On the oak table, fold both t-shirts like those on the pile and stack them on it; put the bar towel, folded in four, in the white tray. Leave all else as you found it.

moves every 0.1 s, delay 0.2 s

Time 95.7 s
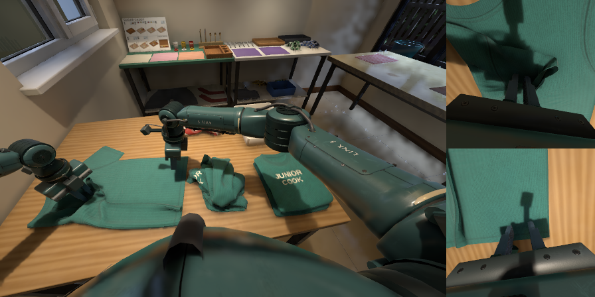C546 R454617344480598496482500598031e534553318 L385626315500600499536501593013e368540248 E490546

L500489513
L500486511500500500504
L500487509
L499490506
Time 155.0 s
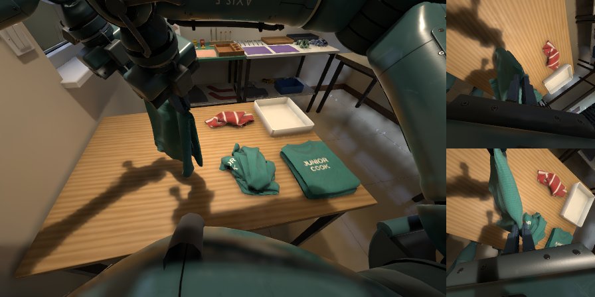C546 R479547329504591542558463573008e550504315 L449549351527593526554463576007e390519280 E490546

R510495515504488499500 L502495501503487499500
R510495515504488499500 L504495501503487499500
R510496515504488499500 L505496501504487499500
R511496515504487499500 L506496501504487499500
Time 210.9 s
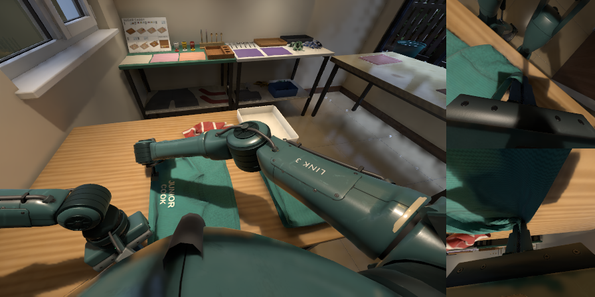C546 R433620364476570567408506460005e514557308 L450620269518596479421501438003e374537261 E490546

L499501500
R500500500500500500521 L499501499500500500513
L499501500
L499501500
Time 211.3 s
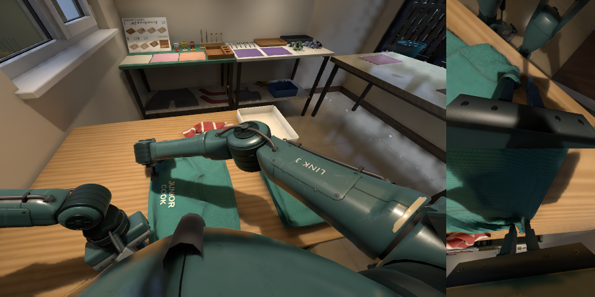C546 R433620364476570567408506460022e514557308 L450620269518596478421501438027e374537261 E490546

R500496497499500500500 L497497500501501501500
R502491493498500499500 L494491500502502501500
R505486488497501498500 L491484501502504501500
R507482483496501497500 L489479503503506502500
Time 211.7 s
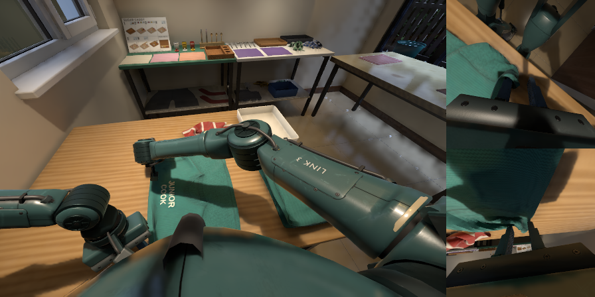C546 R433619363476570567408506460030e514556308 L449619269517596479421501439030e374536261 E490546

R509480481495503499500 L489479504504506502500
R512481481495505501500 L490482505503506502500
R515483482494506502500 L492484507503506501500
R517483484493507503500 L493484509504506501500
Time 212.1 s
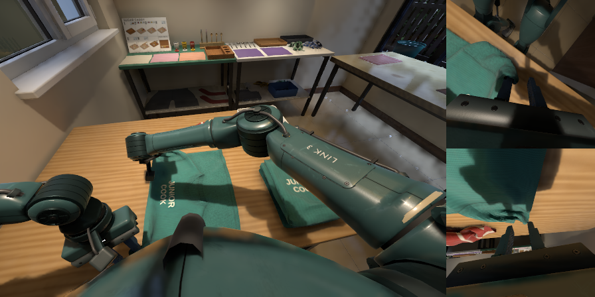C546 R437611356479575563407506463030e519550312 L444611270513598483416502445030e371532255 E490546

R520483485494507503500 L493485510504505501500
R523484485494507503500 L493487512503505501500
R525485487494507503500 L493489513503505501500
R528487488494507502500 L494490514504506501500
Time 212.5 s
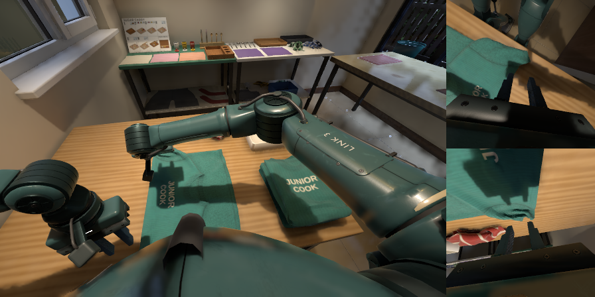C546 R445603348482579558404499472030e527545317 L441604274511599487412503453030e370529251 E490546

R531487489493506502500 L494492515504506501500
R533488490493506503500e532498507 L495494517504505500500e502493501
R530491492495506503500 L496496516503504500500
R524495494496505502500 L497498513502504501500
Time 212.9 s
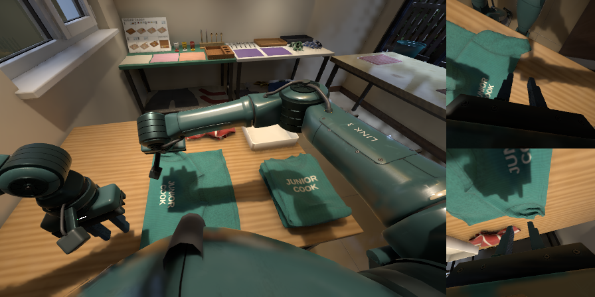C546 R458597343484584552402492482030e538542321 L438600281509599492408505461030e370527250 E490546

R520496495496505501500 L499499510502503501500
R520495494496505501500 L501498509501502500500
R527494492495507502500 L504497511501503499500
R535493490494510502500 L506497514502504499500
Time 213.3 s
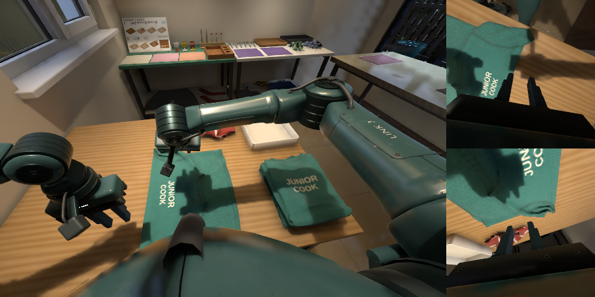C546 R468594340485587548401488490030e550541322 L437599286508600495406505466030e371525251 E490546

R540492489493512502500 L508497516503504500500
R541492488493512503500 L509497517502504500500
R542492489493512503500 L510498518502504499500
R542493489492512503500 L511498517502504499500
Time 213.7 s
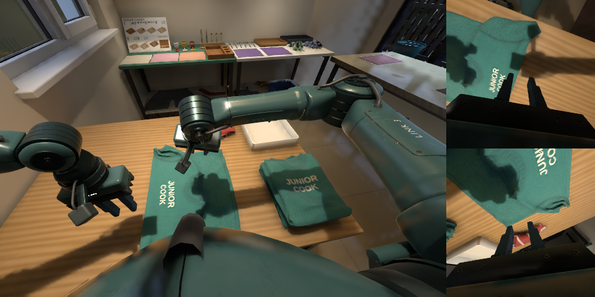C546 R484590335488590542401484507030e562540322 L440597292508600497404507472030e373524256 E490546

R540494489492512503500 L511498517503504499500
R540495490493512502500 L512499517503504499500
R540496491493512502500 L513500517502504499500
R540497491493512503500 L513500517502504499500
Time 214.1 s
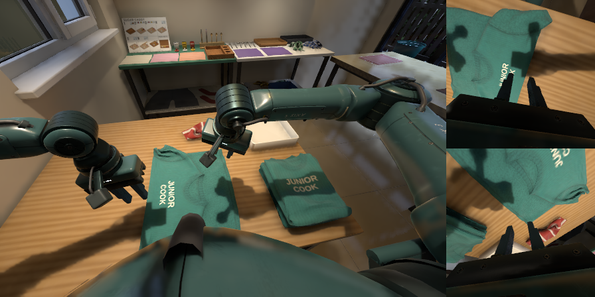C546 R502587330491594533405481526030e579540319 L445597300509600500403509478030e376523263 E490546

R540498492493513502500 L514500517e513496517
R540498492494514501500 L515500517501501499500e515496518
R540499493494515501500 L517501517
R540499493494515501500 L518502517500500499500
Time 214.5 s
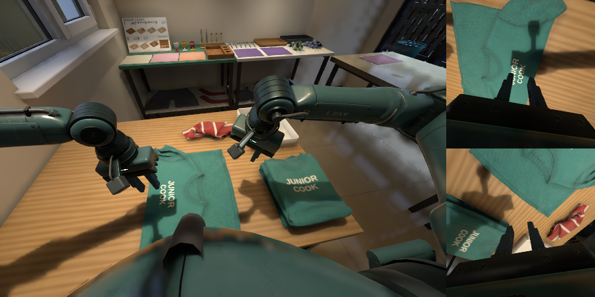C546 R520586326493596525413481546030e596540311 L451597308511599501402511483030e381522270 E490546

R539499494494515501500 L520504517500500498500
R539499494495515500500 L521504518
R534499495495513500500 L518504515501500499500
R526500496496510501500 L514503511
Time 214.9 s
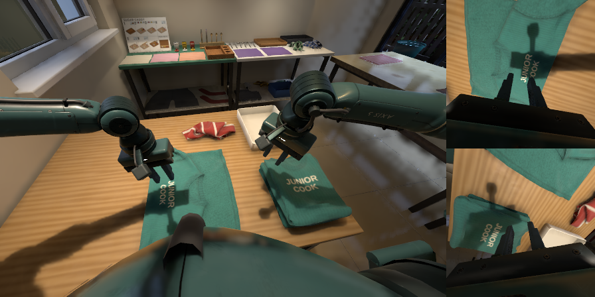C546 R537586323496598518426485566030e611540300 L459598315513599501402513483030e388522278 E490546

R515500498498506500500 L509501507
L504501503
R500500501500501500500
L499500500
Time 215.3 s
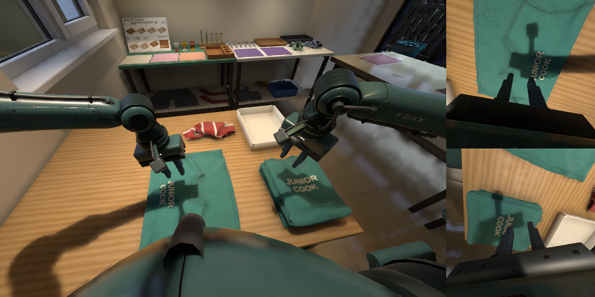C546 R547585321497599514435488575030e618539291 L464599320513599502402513483030e394524284 E490546

R500500500
hold
L501501500
L506505500500499501500
L511510500499499503500
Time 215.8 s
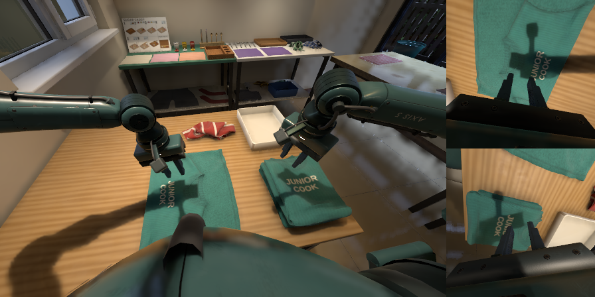C546 R547585322497599514436488576030e618539290 L464599320513599502402513483030e394524284 E490546

L515515500499500505500e522501516
L517520500499501506500e526502518
L515522500499500506500
L512524500499500506500
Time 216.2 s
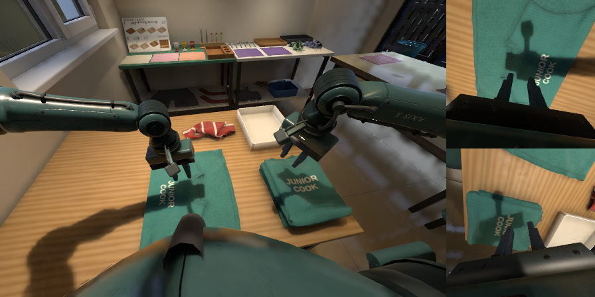C546 R547585322497599514436488576030e618539291 L469604320508600501402508483030e399524288 E490546

L508525501499500504500
L505525501500500502500
L503521501
L502515500
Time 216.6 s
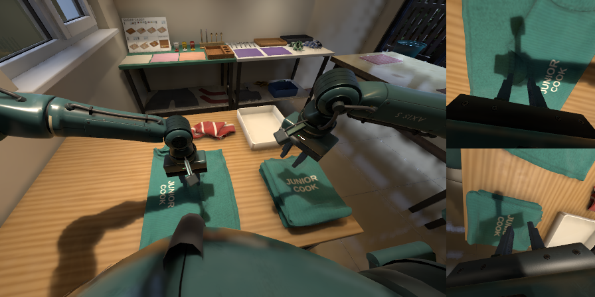C546 R547585322497599514436488576030e618539291 L474615320500600499402500483030e410529295 E490546

L501507500
hold
hold
L501502501500500500503
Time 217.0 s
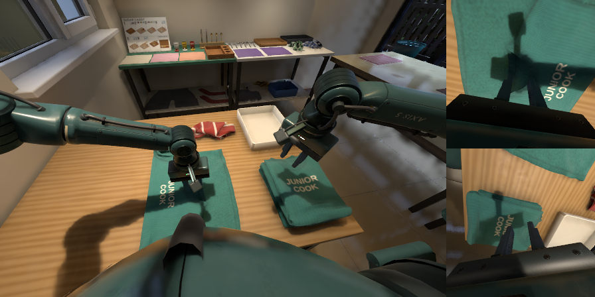C546 R547585322497599514436488576030e618539291 L475620320500600500402500483030e412533296 E490546

L503505501500500500504
L504508500
L504510500
L502509500
L500507500e502502501
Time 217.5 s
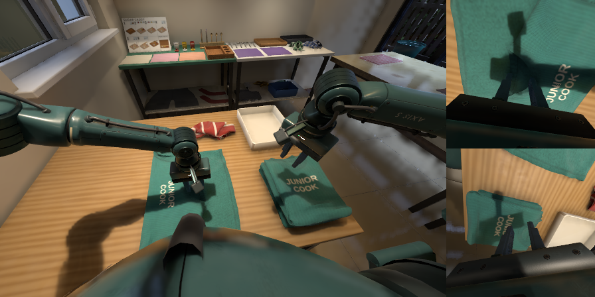C546 R547585322497599514436488576030e618539291 L476622320500600500401500483034e413534297 E490546

L500504500e503498501
Le503498501
hold
hold
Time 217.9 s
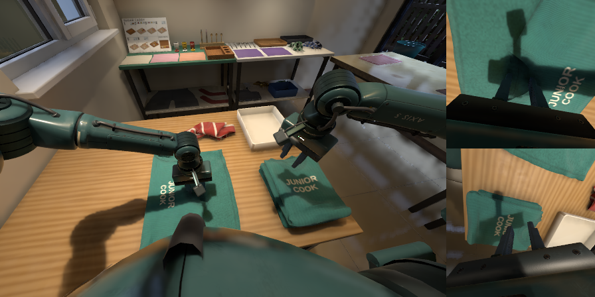C546 R547586322497599514436487576030e618539291 L476625321500600500402500483034e414535298 E490546

L500502500
L500502500500500500495
L499502500
L498502500500500499490
L497502499
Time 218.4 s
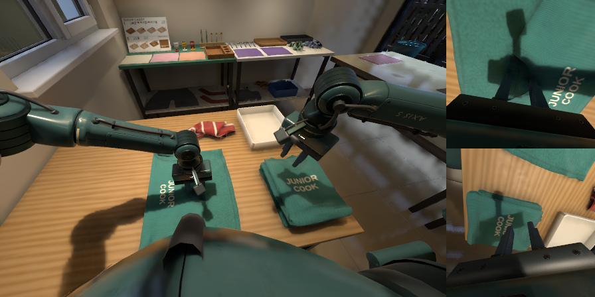C546 R547585322497599514436487576030e618539291 L476624320499600500402499483033e415534298 E490546

L497502499500500500496
L497502499
L497502499500500500495
L496502499
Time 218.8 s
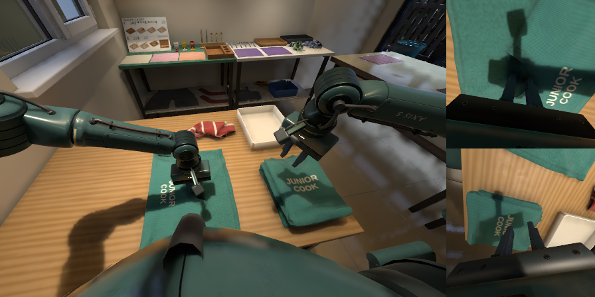C546 R547585322497599514436488576030e618539291 L476624320500600500402500483019e414534297 E490546

L496502499500500500493
L496502499499500500493
L497502499
L497503499500500500495
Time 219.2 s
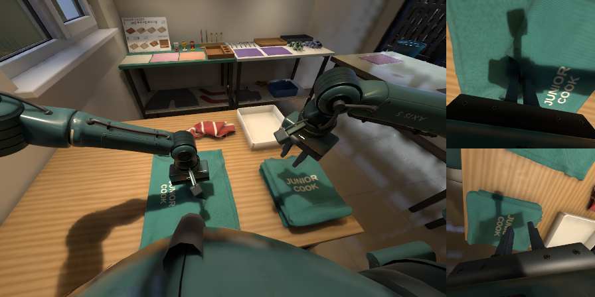C546 R547585322497599514436488576030e618539291 L474624320500600500402500483007e413534297 E490546

L496503499
hold
hold
hold
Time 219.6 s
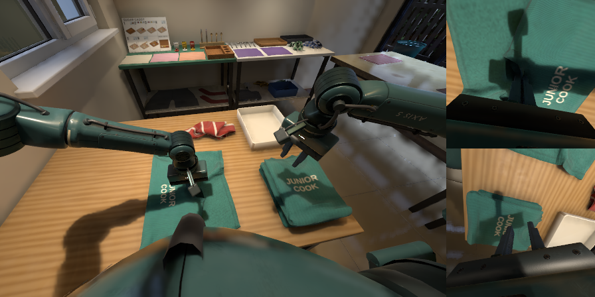C546 R547585322497599514436487576030e618539291 L473624320500600500402500483003e411534296 E490546

hold
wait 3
Re501496499 L498498499
L497492499
L497486499
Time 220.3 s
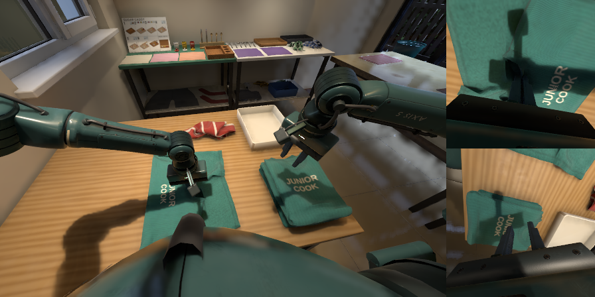C546 R547585322497599514436487576030e618539291 L473624320500600500402500483003e411534296 E490546

L496482499
L494479500
L493479499
L492480498
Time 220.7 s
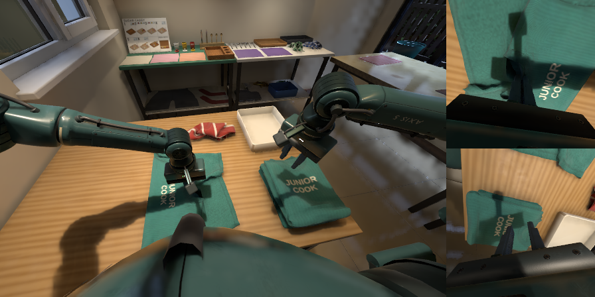C546 R547587322497599514436488576030e619540290 L472621319500600500402500483003e409532295 E490546

L491482498
L489482499
L488483498
L489486498e491489492
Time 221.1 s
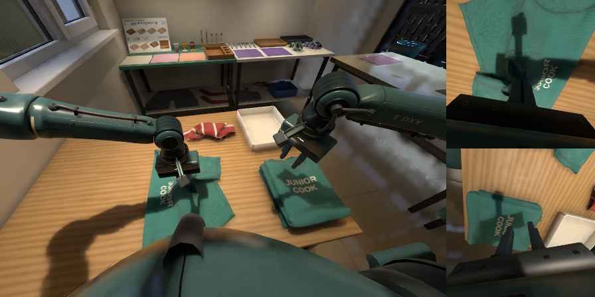C546 R547587322497599514436488576030e618540290 L468612319500600500402500482003e405527292 E490546

L492490498
L496495500
hold
L500500500
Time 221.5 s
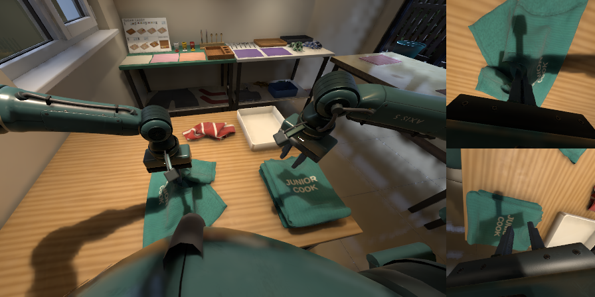C546 R547586322497599514436488576030e619540290 L464605318500600500402500483003e401522289 E490546

hold
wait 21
L503504501
L507508501
L510512501
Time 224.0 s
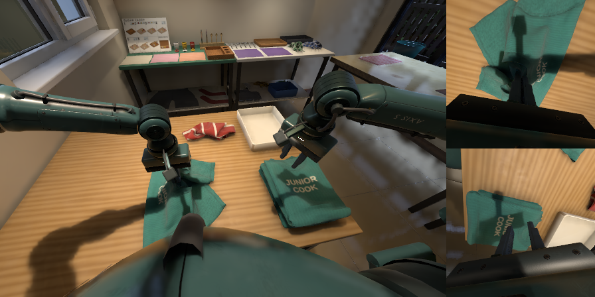C546 R547586322497599514436488576030e619540290 L464605318500600500402500483003e400522289 E490546

L512516502
L512518502
L511518502
L509518502
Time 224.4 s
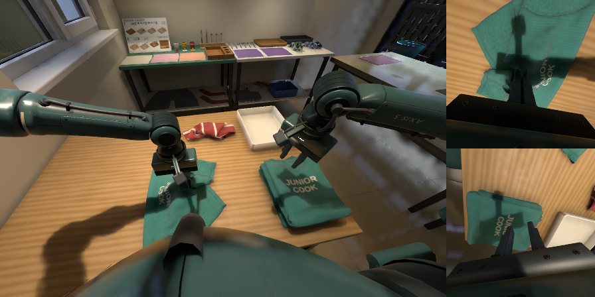C546 R547586322497599514436488576030e619540290 L468611319500600500402500483003e404525292 E490546

L508519501
L507520501e511509506
L505520501
L504516501
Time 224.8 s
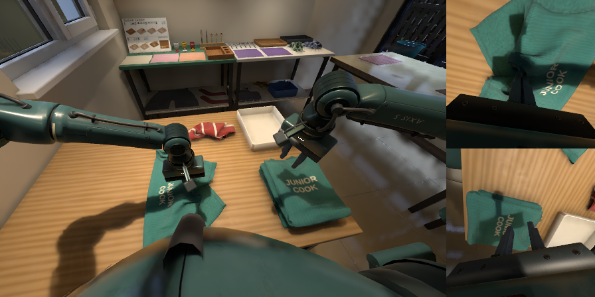C546 R547586322497599514436488576030e619540290 L472620319500600500402500483003e409531295 E490546

L502512501500500500510
L502507500500500500504
L502506500499500500506
L501505500499500500500
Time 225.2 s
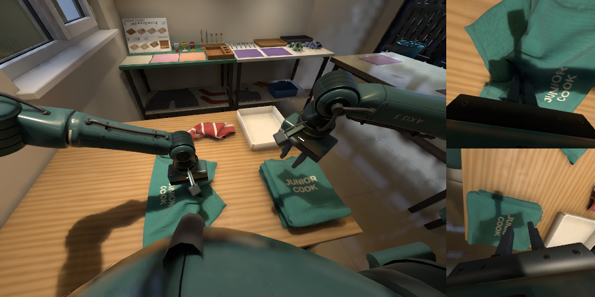C546 R547586322497599514436487576030e618540291 L474625320500600500402500483011e412534297 E490546

L502505500500500500508
L504505500
L503505500499500500509
L503505500
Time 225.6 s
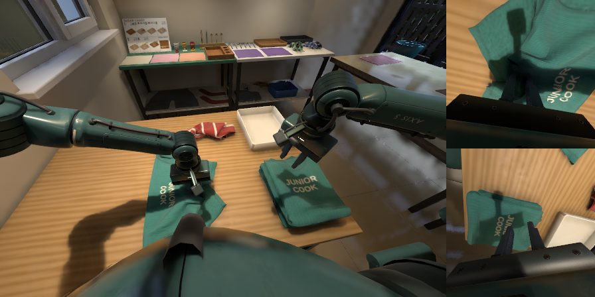C546 R547586322497599514436487576030e618540291 L475625321499600501402500483021e413534297 E490546

L502505500499500499509
L503505500
L503505500500500500504
L503505500
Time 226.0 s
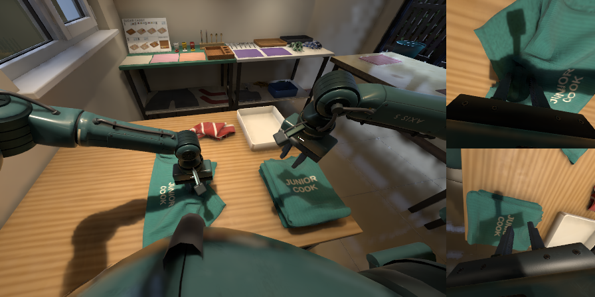C546 R547586322497599514436487576030e618540291 L477625321500600500402500483038e415535298 E490546

hold
L500500499
L499494499
L497486499
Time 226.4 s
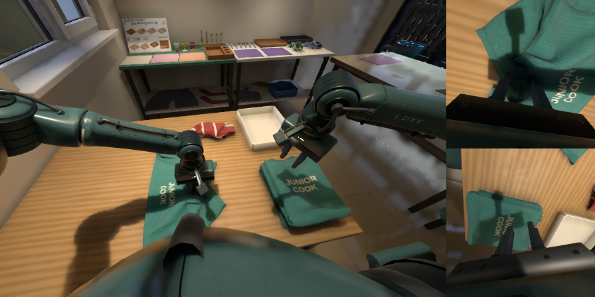C546 R547586322497599514436487576030e618540291 L478625321499600501402499482042e416535298 E490546

L494480499
L492477499
L490478499e490484494
L489479500
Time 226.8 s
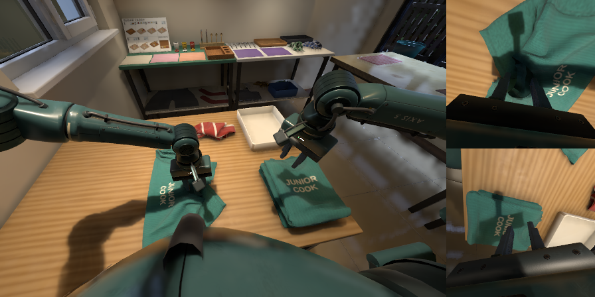C546 R547586322497599514436488576030e618540290 L476618320500600500402500483042e413532297 E490546

L487479500
L486479500
L485481499
L487485500
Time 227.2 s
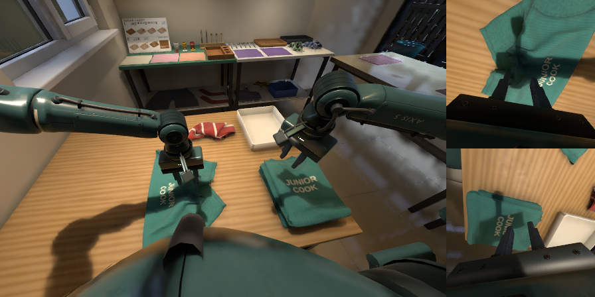C546 R547586322497599514436488576030e618540290 L471609320500600500402500482042e408525294 E490546

L490490500
L495495500
L498499500
hold
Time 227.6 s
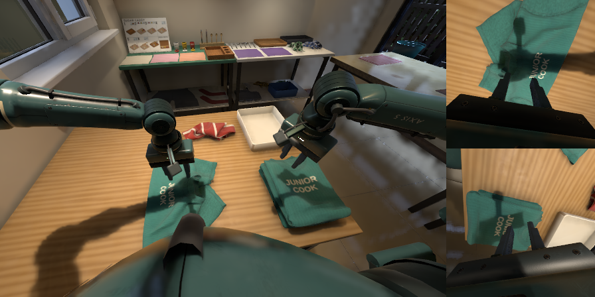C546 R547586322497599514436488576030e619540290 L466603320500600500402500482042e402522290 E490546

hold
R496502498500496499500 L503500504501501500497
R490504495500492499497 L507500509502501499500
R484508492500488498500 L511501515503502498495
R480511489500485498497 L514502518505503498490
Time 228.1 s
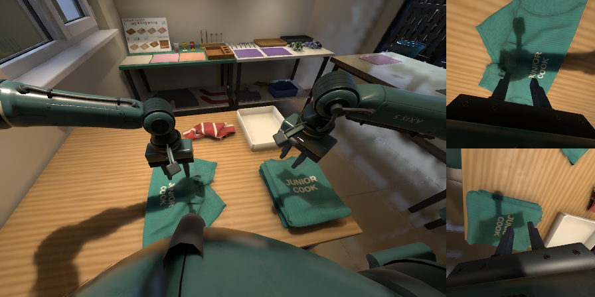C546 R546587321498599514434488574030e618540291 L466603321500600501401500483039e402522290 E490546

R477512489500483498500 L515503519505503497500
R476513490501483498500 L514503518505503497494e511501506
R474514490501483498500 L514503518506503498500
R474514491500483498496 L514503517506502498497
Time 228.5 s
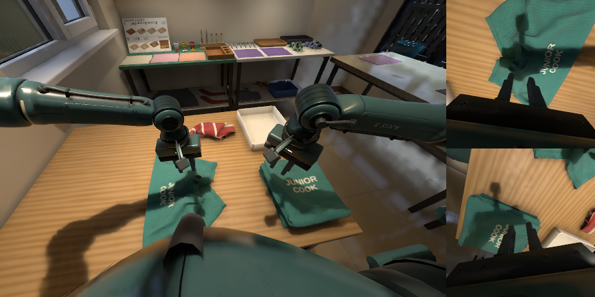C546 R538591317498599514419490558023e612542298 L472603328503600507401504487029e406524293 E490546

R473515492500483498500 L513505516505502497500
R472516493501483498500e472508519 L512506516505503497500
R471517493501484498500e469506519 L513507516505503498500
R470518493500484498497e468508518 L513509515505503498497
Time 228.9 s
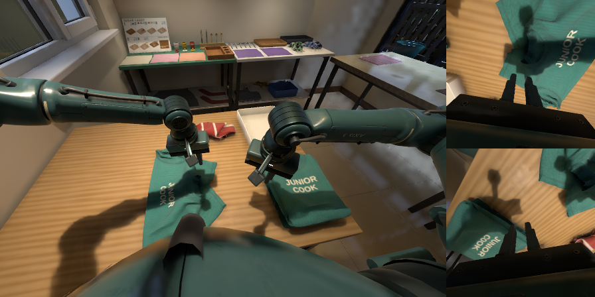C546 R526597313497599514407493535019e602546306 L477605335507599514401508491019e411525295 E490546

R469519493500483498500e466513515 L512511514505503498500
R468520493501483498500e465514513 L511512514505503498500
R467522493501483498500e463512512 L511514513505503498500
R467522493500484498500 L511516512505502498500
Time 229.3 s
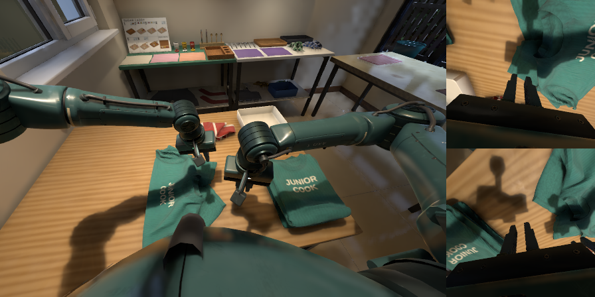C546 R513605310498599514401496510016e588551314 L483609342511597521401512497016e415529297 E490546

R473517495500487498500 L509513510504502498500
R480513496501490499497 L506509507503502498497
R489507498 L503505503502501499500
hold
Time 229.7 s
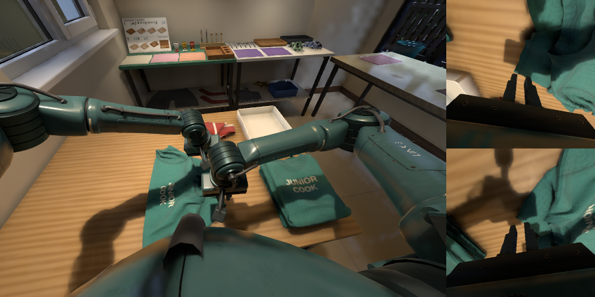C546 R500614308498599514401500487016e573555319 L488615347515595527401515501016e419533299 E490546

hold
hold
hold
hold
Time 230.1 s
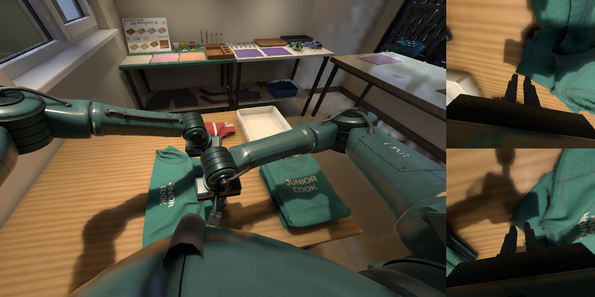C546 R497616307498599514402500483016e570556319 L488616348516595529401516502013e419535299 E490546

hold
R501503500 L500503500
R501507500 L500506500
R501511500 L500510500
R500514500 L500513500
